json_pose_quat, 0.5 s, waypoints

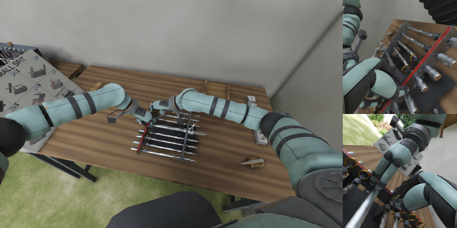R 515 -57 104, 16 30 -94, 47 82 34, 0, tips 14 32 104, 20 44 105, 3 45 106. L 477 -17 92, 14 -7 -99, 44 90 0, 6, tips 12 -30 104, 17 -48 105, 4 -48 104. Base. Camera 111 -21 613, 60 -17 -78, -25 -97 2
{"right": {"position": [0.515, -0.057, 0.104], "rotation": [0.041, 0.253, 0.952, 0.168], "gripper": 0.000, "thumb": [0.014, 0.032, 0.104], "index": [0.020, 0.044, 0.105], "middle": [0.003, 0.045, 0.106]}, "left": {"position": [0.477, -0.017, 0.092], "rotation": [0.075, 0.227, 0.971, -0.017], "gripper": 0.006, "thumb": [0.012, -0.030, 0.104], "index": [0.017, -0.048, 0.105], "middle": [0.004, -0.048, 0.104]}, "base": [0.000, 0.000, 0.000]}

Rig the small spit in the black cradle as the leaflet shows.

{"right": {"gripper": 0.015, "thumb": [0.013, 0.025, 0.104], "index": [0.020, 0.052, 0.105], "middle": [0.004, 0.053, 0.105]}, "left": {"position": [0.477, -0.017, 0.091], "gripper": 0.018, "thumb": [0.012, -0.024, 0.104], "index": [0.017, -0.054, 0.105], "middle": [0.004, -0.057, 0.105]}}
